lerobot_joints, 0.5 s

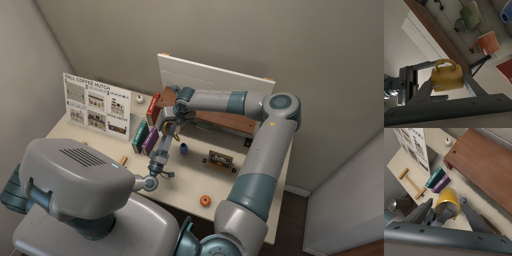R joints 93 12 -110 99 88 -49 53, 562 112 276, 4 36 -93, 57 -77 -27, 96. L joints 14 29 -69 104 -91 -71 -15, 565 120 256, 94 0 34, 29 50 -81, 80. Torso joints 845. Base. Camera 13 -217 1200, 52 22 -83, 36 -93 -2
{"right_j1.pos": 93.2, "right_j2.pos": 11.6, "right_j3.pos": -109.9, "right_j4.pos": 98.9, "right_j5.pos": 88.1, "right_j6.pos": -49.4, "right_j7.pos": 53.3, "right_grip.pos": 75, "left_j1.pos": 14.3, "left_j2.pos": 28.6, "left_j3.pos": -69.3, "left_j4.pos": 104.0, "left_j5.pos": -90.7, "left_j6.pos": -71.4, "left_j7.pos": -14.5, "left_grip.pos": 62, "t1.pos": 844.8, "forward.pos": 0.0, "left.pos": 0.0, "turn_left.pos": 0.0}

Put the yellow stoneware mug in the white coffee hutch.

{"right_j1.pos": 100.4, "right_j2.pos": 19.9, "right_j3.pos": -107.5, "right_j4.pos": 106.8, "right_j5.pos": 94.0, "right_j6.pos": -53.7, "right_j7.pos": 50.2, "right_grip.pos": 44, "left_j1.pos": 13.9, "left_j2.pos": 24.2, "left_j3.pos": -69.8, "left_j4.pos": 97.7, "left_j5.pos": -99.0, "left_j6.pos": -77.9, "left_j7.pos": -0.9, "left_grip.pos": 54, "t1.pos": 844.7, "forward.pos": 0.0, "left.pos": 0.0, "turn_left.pos": 0.0}
